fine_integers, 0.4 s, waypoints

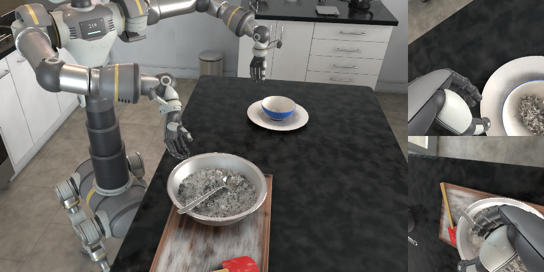R 699 -2 270, 98 6 -18, -15 -37 -92, 46, tips 12 10 104, 18 68 105, 4 68 105, -11 69 102, -23 70 92. L 343 645 150, 51 -27 -82, 70 -42 58, 26, tips 12 -19 104, 18 -59 105, 3 -58 105, -11 -59 102, -23 -61 92. Camera 1394 -444 879, -66 49 -57, 59 81 0
69886,-164,27004,-16577,10616,-13251,4608,1249,974,10434,1764,6842,10517,371,6842,10513,-1062,6925,10200,-2342,7038,9213,34296,64464,14993,22452,12895,4394,2636,1205,-1947,10389,1772,-5854,10505,334,-5832,10476,-1084,-5857,10234,-2285,-6101,9202

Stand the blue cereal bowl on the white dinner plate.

done
